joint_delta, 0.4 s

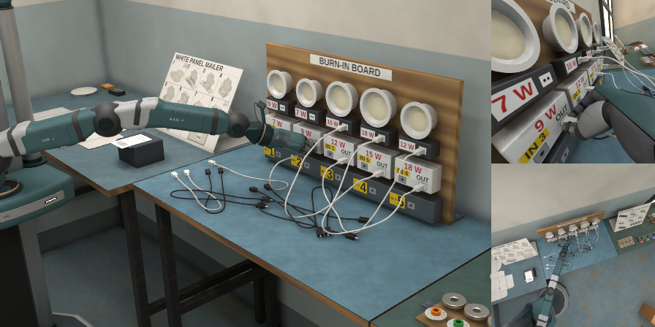R joints -50 70 33 13 67, 605 709 110, -3 83 -56, 100 5 2, 0, tips 15 38 124, 15 63 126, 7 45 62. Torso joints 473. Base. Camera 1772 -667 802, -67 64 -38, 71 71 -5

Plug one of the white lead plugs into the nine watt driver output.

R496506489505498504t500496500i499503500m500500500 B500500501
